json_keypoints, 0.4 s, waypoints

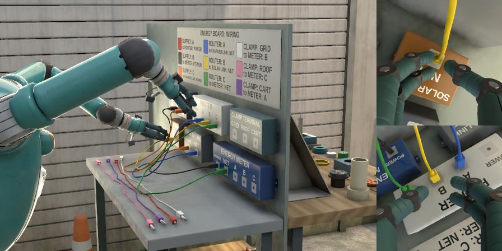R 610 -1 241, 70 19 -69, 17 89 42, 27, tips 0 -22 146, 12 22 147, -12 21 146. L 629 360 76, 90 0 -44, -18 92 -35, 11, tips 0 15 146, 12 -14 147, -12 -12 147. Base. Camera 27 -1535 510, 34 92 -19, 94 -35 -1
{"right": {"points": [526.2, -24.8, 323.3, 606.6, -22.2, 231.2, 614.3, 19.3, 250.9], "thumb": [0.0, -22.2, 145.7], "index": [11.5, 22.2, 146.7], "middle": [-11.5, 20.8, 146.3]}, "left": {"points": [521.5, 359.3, 128.6, 626.6, 373.9, 70.5, 632.1, 345.5, 81.4], "thumb": [0.0, 14.7, 145.6], "index": [11.5, -14.3, 147.0], "middle": [-11.5, -12.3, 147.1]}, "base": [0.0, 0.0, 0.000]}

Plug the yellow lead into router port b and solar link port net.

{"right": {"points": [526.1, -25.1, 323.1, 606.8, -22.0, 231.4, 614.1, 19.1, 250.7], "thumb": [0.0, -22.1, 145.6], "index": [11.5, 21.8, 146.6], "middle": [-11.5, 20.8, 146.1]}, "left": {"points": [521.4, 359.4, 128.8, 627.4, 368.9, 72.7, 631.0, 350.6, 79.7], "thumb": [0.0, 6.7, 145.6], "index": [11.5, -8.1, 147.1], "middle": [-11.5, -4.9, 147.0]}, "base": [0.2, 0.0, 0.000]}
